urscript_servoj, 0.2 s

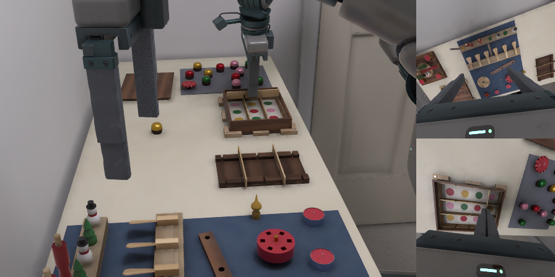R joints 139 46 -125 122 115 -84 53, 477 -282 50, 1 -14 -99, 18 -97 14, 2. L joints 151 36 -138 63 132 -108 13, 583 432 303, 0 0 -100, 0 -100 0, 128. Torso joints 390. Base. Camera 438 910 563, 11 -87 -48, -99 -12 -3
servoj([2.4253, 0.8003, -2.1804, 2.1366, 2.0052, -1.4607, 0.9325]) # right
rq_move(252) # right
servoj([2.6279, 0.6349, -2.4080, 1.0940, 2.2968, -1.8791, 0.2195]) # left
rq_move(0) # left
set_torso([0.390])
set_base([0.000, 0.000, 0.0000])

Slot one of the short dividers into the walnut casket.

servoj([2.4185, 0.8077, -2.1840, 2.1544, 1.9858, -1.4476, 0.9436]) # right
rq_move(255) # right
set_base([0.000, 0.000, -0.0005])
